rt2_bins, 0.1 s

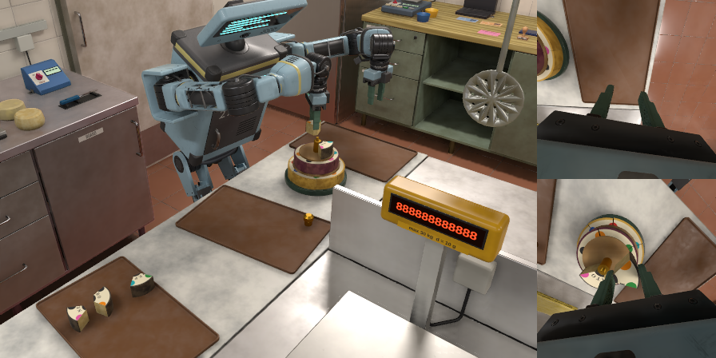R 388 97 198, 0 0 -100, -84 55 0, 40. L 425 384 212, 0 0 -100, 1 100 0, 44. Base. Camera 1477 -1093 1003, -63 56 -54, 67 74 -1

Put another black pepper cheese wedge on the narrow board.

0 128 129 124 128 128 126 168 128 128 128 128 128 128 153 128 128 128
